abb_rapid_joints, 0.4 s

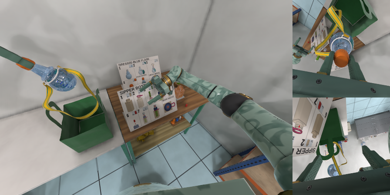R joints 69 27 -67 64 -77 92 67, 506 -51 1088, -29 86 -41, -95 -32 0, 100. L joints 137 68 -109 95 148 -100 19, 469 346 1317, 32 -36 -87, 65 75 -7, 35. Torso joints 421. Base. Camera 121 -9 1461, 70 -8 -71, -12 -99 0
T_ROB_R: MoveAbsJ [68.6,27.5,-67.3,64.1,-76.8,92.5,67.2], vmax, fine, tool0;
T_ROB_R: g_MoveTo 100.3;
T_ROB_L: MoveAbsJ [136.9,68.2,-108.8,95.3,148.5,-99.6,19.5], vmax, fine, tool0;
T_ROB_L: g_MoveTo 34.5;
Set_torso [421.1];
Set_base [0.0,0.0,0.0];

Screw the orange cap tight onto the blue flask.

T_ROB_L: g_MoveTo 25.5;
Set_base [-0.1,0.1,0.0];
